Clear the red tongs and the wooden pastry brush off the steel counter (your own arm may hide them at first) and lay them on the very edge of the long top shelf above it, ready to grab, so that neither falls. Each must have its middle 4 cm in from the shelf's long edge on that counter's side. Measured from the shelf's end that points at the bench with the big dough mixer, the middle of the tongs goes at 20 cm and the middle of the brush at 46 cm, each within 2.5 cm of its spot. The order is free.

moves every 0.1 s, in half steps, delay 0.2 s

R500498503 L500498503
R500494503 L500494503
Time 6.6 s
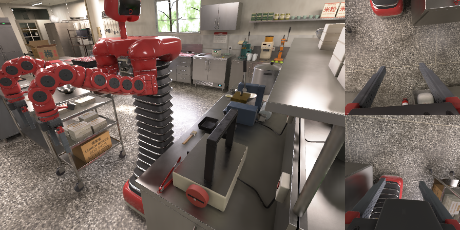C528 R313611439500600500418500557080e352549468 L382611391500600500582500443080e422549420

R501484504e496484498 L500482503e496482498
R501466504e496468498 L501466504e497468500
R503450503e496452498 L501448504e496450498
R501436504e494440499 L503436503e496440498
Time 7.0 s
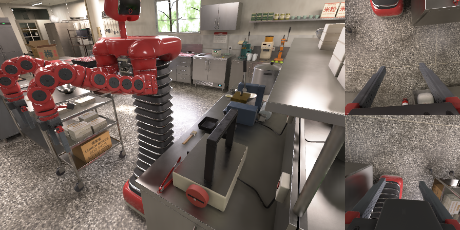C528 R313609439500600500418500557080e352547468 L382609391500600500582500443080e422547420

R500440503e494442499 L501440502e493444498
R500450503e493450498 L500450503e493452498
R501454502e496454498 L498454504e494456499
R501458502e496458498 L500456503e496456498
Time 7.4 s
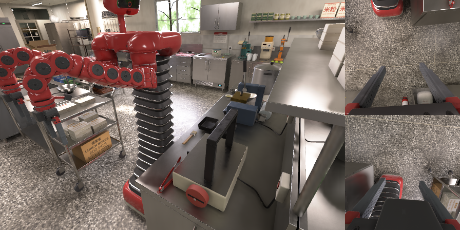C528 R313599439500600500418500557080e352537468 L382599391500600500582500443080e422538419

R501456502e496456498 L501454504e496456498
R501454504e496454498 L503454503e496454498
R501450504e496450498 L503452503e496450498
R501446504e496446498 L503446503e496446498
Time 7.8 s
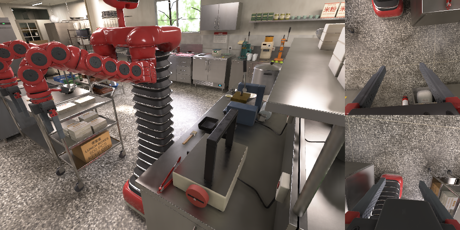C528 R313591439500600500418500557080e352530468 L382591391500600500582500443080e422530419

R501448502e496446498 L500448503e496446498
R501458502e496452498 L500456503e497450500
R500474503e497468500 L501474504
L501486504
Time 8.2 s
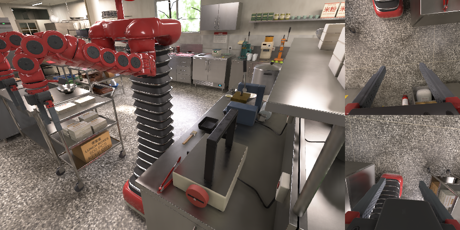C528 R313583439500600500418500557080e352521468 L382583391500600500582500443080e422521419

hold
R501496504
hold
hold
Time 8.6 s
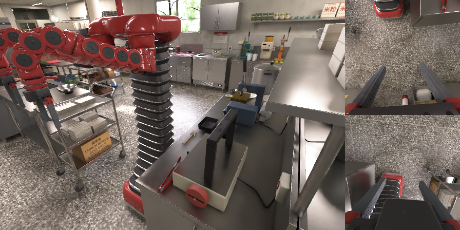C528 R313582439500600500418500557080e352519468 L382582391500600500582500443080e422519420

hold
E491504
E470512
E441525
L500498503 E409538
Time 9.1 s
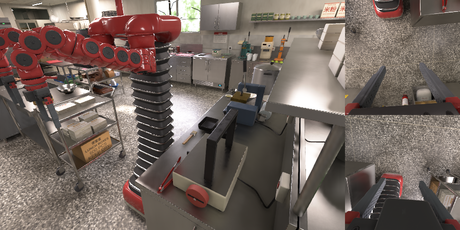C528 R313582439500600500418500557080e352519468 L382582391500600500582500443080e422519420

E381550
E359559
E345565
E340567
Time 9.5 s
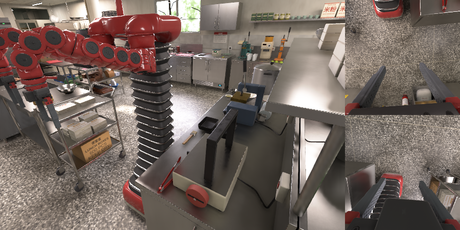C528 R313582439500600500418500557080e352519468 L382582391500600500582500443080e422519420

E344565
E358559
E379550
E408539
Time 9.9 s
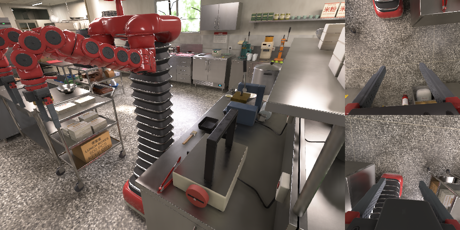C528 R313582439500600500418500557080e352519468 L382582391500600500582500443080e422519420

E442525
hold
hold
hold
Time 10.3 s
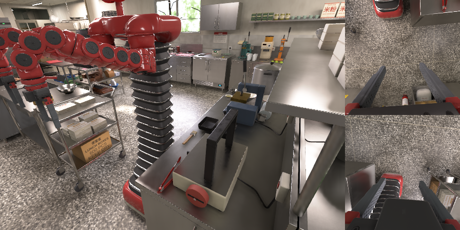C528 R313582439500600500418500557080e352519468 L382582391500600500582500443080e422519420

hold
hold
hold
L496506491500502507476
L488516476504504517500
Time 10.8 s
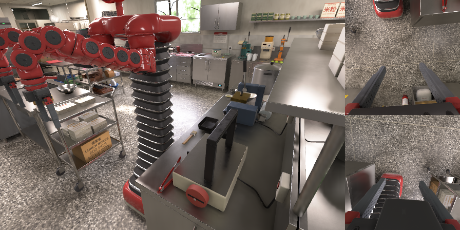C528 R313582439500600500418500557080e352519468 L382582391500600500582500443080e422519420

L481530459507506527500
R501498502 L476538448507508534500
L476544438507508541500
L479546434505510545500
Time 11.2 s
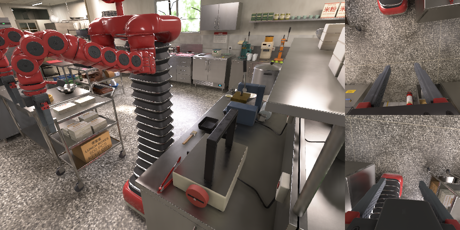C528 R313582439500600500418500557080e352519468 L379586385487599504579513440056e425524414

L487548436503512547500e552566452
Re493498497 L497546436499514547500e557564455
Re493496497 L510542442496514547500e564570463
Re492496496 L520538445490514546500e571576470
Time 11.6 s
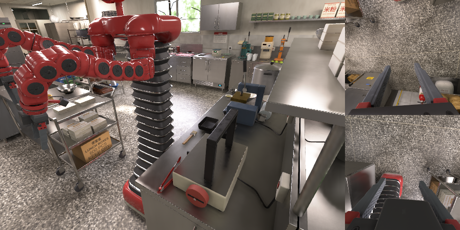C528 R313582439500600500418500557080e352519468 L376595373463592509569534436056e433535406

L535542449484516543500e574592480
L547548452477516540500
L560556453468514535500
L568562457461512525500
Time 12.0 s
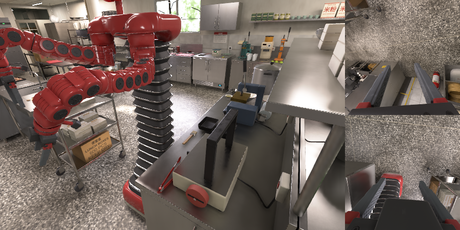C528 R313582439500600500418500557080e352520468 L381602363441580508552545427056e446550402

L573566461456510511500
L570568468454508500500
L568566475456506489500
L563562478456504482500
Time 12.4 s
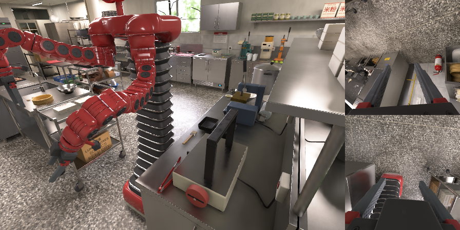C528 R313581439500600500418500557080e352520468 L394613356434575494543531415056e454571407

L561556482458504475500
L559554486462504470500
L555546491465504468500
L554540494468506464500
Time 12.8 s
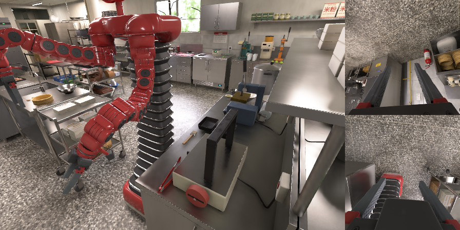C528 R313582439500600500418500557080e352520468 L404624352443579476542503409056e453584415

L552534498471506462500
L552532501473508461500
L553526502474508460500
L551524506477510457500
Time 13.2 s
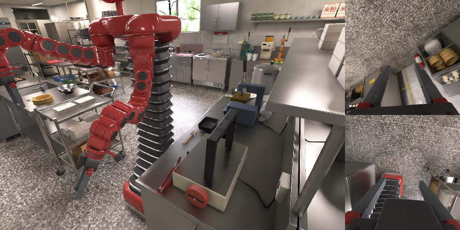C528 R313582439500600500418500557080e352520468 L414630351459584463537478410056e450591421

L550520509479510456500
L549514507481510455500
L547516511482510454500
L546514514485510454500
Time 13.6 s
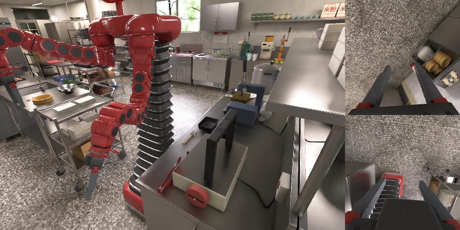C528 R313582439500600500418500557080e352520468 L423635352478586454523459412056e448596427

L546510517485512454500
L546508517485512454500
L545512520487512453500
L542512522488510455500
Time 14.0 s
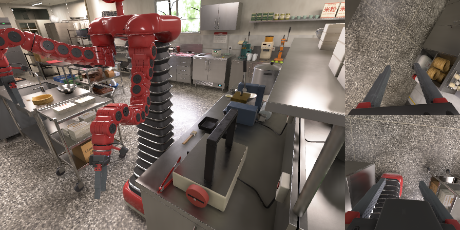C528 R313582439500600500418500557080e352520468 L431637354498585447504448415056e447600432

L539510524486510456500
L538512527485512457500
L537516532483512455500
L535516536483512455500
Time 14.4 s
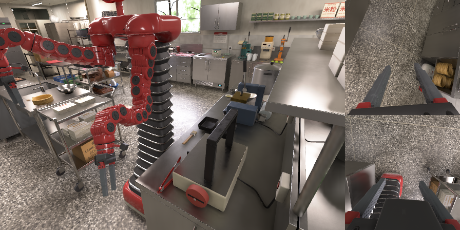C528 R313582439500600500418500557080e352520468 L438640358516579440484442420056e447605440

L531520541482514457500
L529518541481516459500
L527520545480518460500
L524520549480518460500
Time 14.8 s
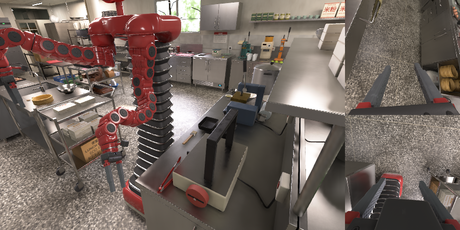C528 R313582439500600500418500557080e352520468 L443644364529566431462441428056e452612450

L524522552479520463500
L523524554479524463500e552540571
L525526556480526465500
L527528559482528467500
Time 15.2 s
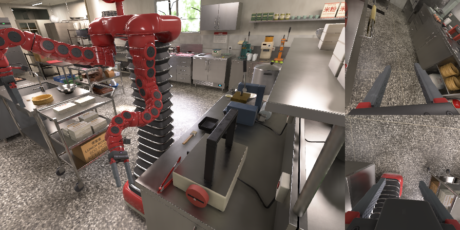C528 R313582439500600500418500557080e352520468 L448648372534549420441444441056e460618462

L528530561483530468500
L530530564483532468500
L534532566484534470500
L534532566486536473500
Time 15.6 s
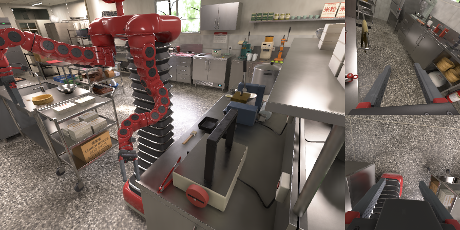C528 R313582439500600500418500557080e352520468 L452653383527534410422453459056e473623474

L537532567487538475500
L541532569490538475500
L543532568493540476500
L545530568496540476500
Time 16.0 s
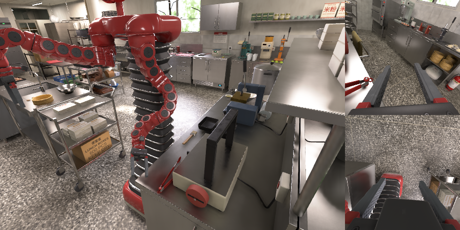C528 R313582439500600500418500557080e352520468 L458659394511523403408464481056e490623484

L550530565497540475500
L553530565497540475500
L556528563500540476500
L560524561502540474500
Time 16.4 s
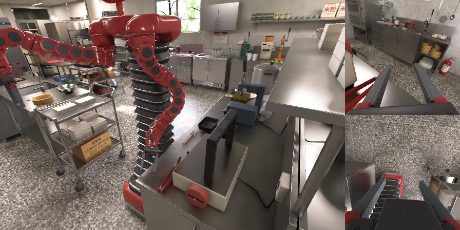C528 R313582439500600500418500557080e352520468 L467664406490520403402479505056e507618490

L567522558504538475500
L567520553504534475500
L564516546504528478500
L553510534505522482500
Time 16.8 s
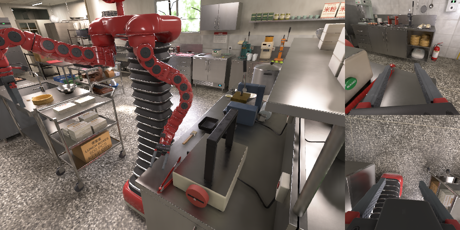C528 R313582439500600500418500557080e352520468 L478669416471525407404493528056e523611493

L534504520
L517502510
L503500505
hold
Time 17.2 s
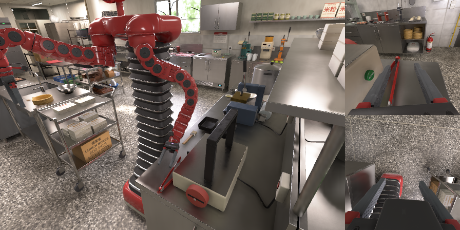C528 R313582439500600500418500557080e352520468 L484670420464529411407499537056e529607494

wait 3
L501496504
hold
hold
L500496503
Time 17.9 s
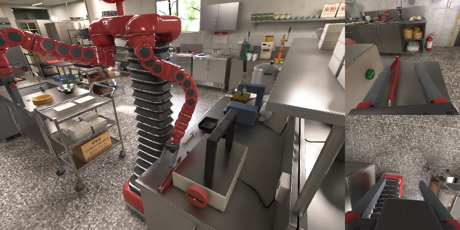C528 R313582439500600500418500557080e352520468 L485670420465529411407499537056e529606494

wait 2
L503518500507500495500
L505538497513500494500
L507550495517500493500
L507550495517500493500
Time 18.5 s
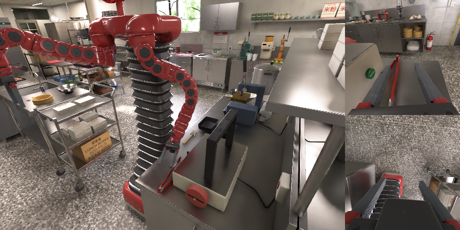C528 R313582439500600500418500557080e352520468 L485673420465533412407500537056e529607493

L507542495515500494500
L506536498513498494500
L507528500511498495500
L506520501508498497500
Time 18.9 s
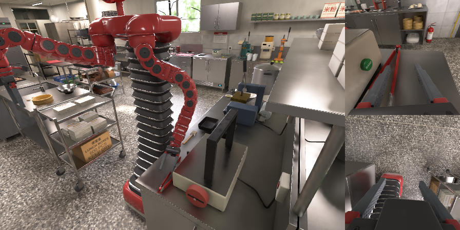C528 R313582439500600500418500557080e352520468 L486681419466542415407500537056e528608490

hold
L501506502503500498500
hold
L501498502502500499460
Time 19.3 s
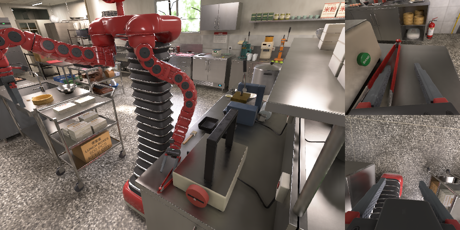C528 R313582439500600500418500557080e352520468 L487684418468545417407500536056e527609489

L501498502500500500460
L500498503500500500460
L500498503500500500460
L500498503500500500461
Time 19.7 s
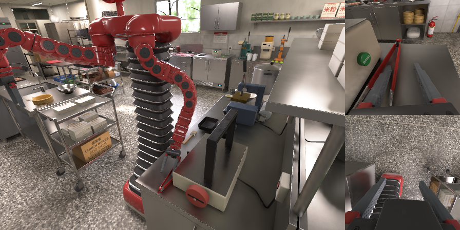C528 R313582439500600500418500557080e352520468 L487684418468545417407500536039e527609489

hold
L500498503
hold
L498496501
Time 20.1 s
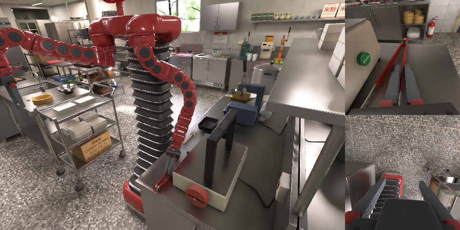C528 R313582439500600500418500557080e352520468 L487684418467545417407500536010e527609489

L492484499496500501500
L481468494494500502500e490490507
L469450490491500504500e483484514
L460438489489500505500e478482518
Re500500500 L458434485486500505500e477478509
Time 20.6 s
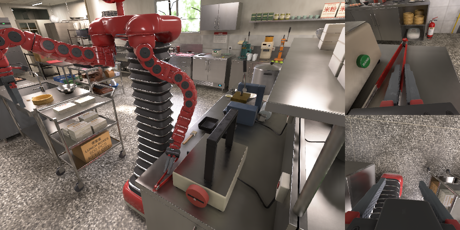C528 R313582439500600500418500557080e352520468 L485682417468544416407500536010e526607490

Re497502500 L461438486488500504500e480480499
L474456491491502504500
hold
hold
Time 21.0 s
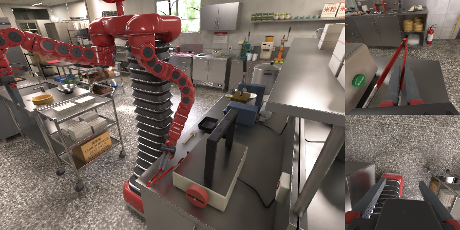C528 R313581439500600500418500557080e352520468 L478671415467538414407500536010e522603491

hold
L500496503
hold
hold
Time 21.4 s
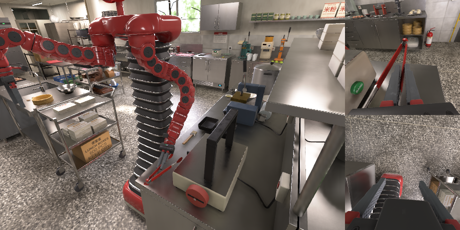C528 R313581439500600500418500557080e352520468 L477670414466536413407500537010e522603490

hold
L498496501
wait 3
E501499
E514494
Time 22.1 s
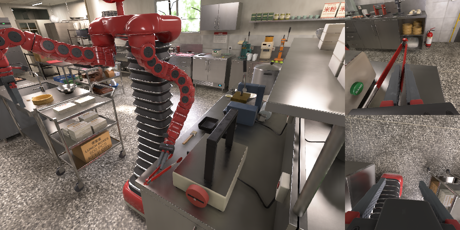C528 R313582439500600500418500557080e352520468 L477670414466536413407500537010e522603490

E538485
E570473
E601461
E628451
E646443
